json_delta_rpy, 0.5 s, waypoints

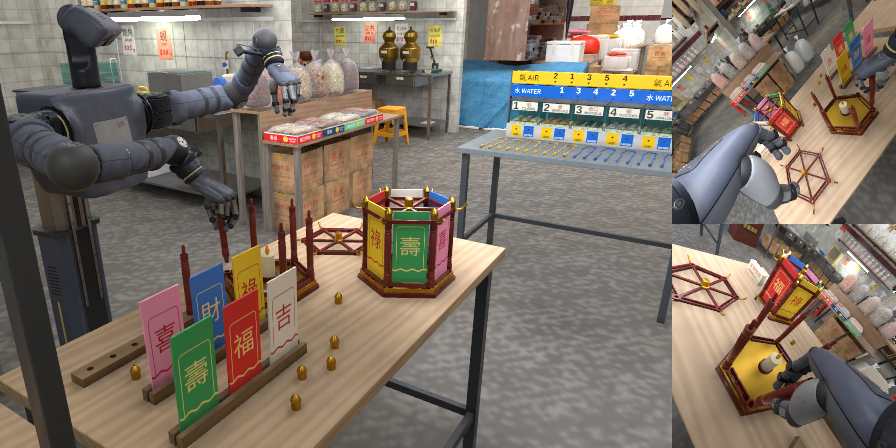R 454 -20 174, 0 0 -100, 97 26 0, 11, tips 15 30 125, 24 54 125, 6 57 126, -10 42 59, -21 41 54. L 448 338 412, 0 0 -100, -87 50 0, 40, tips 15 -19 125, 24 -75 126, 6 -74 125, -10 -40 66, -22 -39 59. Base. Camera 1222 -1136 652, -36 87 -34, 93 38 -1

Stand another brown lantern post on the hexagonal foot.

{"right": {"position": {"x": -0.9, "y": 0.1, "z": -16.5}, "rotation": {"roll": 0.1, "pitch": 0.1, "yaw": 0.0}, "grip": 0.00, "thumb": {"thumb_x": -1.0, "thumb_y": 7.0, "thumb_z": -2.0}, "index": {"index_x": -0.5, "index_y": -1.8, "index_z": -0.7}, "middle": {"middle_x": -0.2, "middle_y": -5.0, "middle_z": -2.1}, "ring": {"ring_x": -0.1, "ring_y": 0.0, "ring_z": -0.6}, "little": {"little_x": 0.5, "little_y": 0.1, "little_z": 0.1}}, "left": {"position": {"x": 0.4, "y": -0.6, "z": 0.2}, "thumb": {"thumb_x": 0.1, "thumb_y": 0.1, "thumb_z": 0.0}, "index": {"index_x": 0.2, "index_y": 0.2, "index_z": 0.2}, "middle": {"middle_x": 0.0, "middle_y": -0.2, "middle_z": 0.1}, "ring": {"ring_x": -0.4, "ring_y": -0.2, "ring_z": -0.6}, "little": {"little_x": 0.2, "little_y": 0.0, "little_z": -0.2}}, "base": {"forward": -0.1, "left": 0.0, "turn_left": 0.0}}
